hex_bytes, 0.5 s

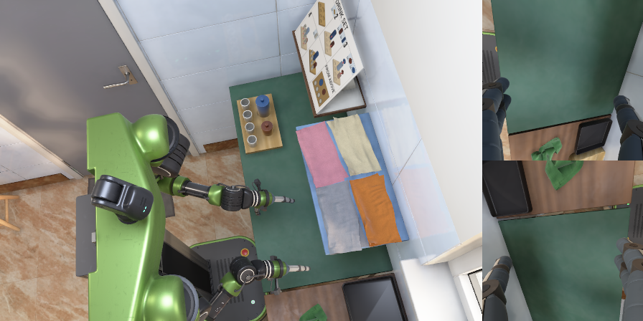R -34 1581 212, 35 94 4, -93 35 -11, 126, tips 0 -75 146, 12 74 147, -12 74 147. L -77 1583 469, 33 94 6, 93 -34 15, 126, tips 0 75 146, 12 -74 147, -12 -74 147. Base. Camera 1825, -12 91 39, 99 13 0

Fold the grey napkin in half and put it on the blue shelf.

done
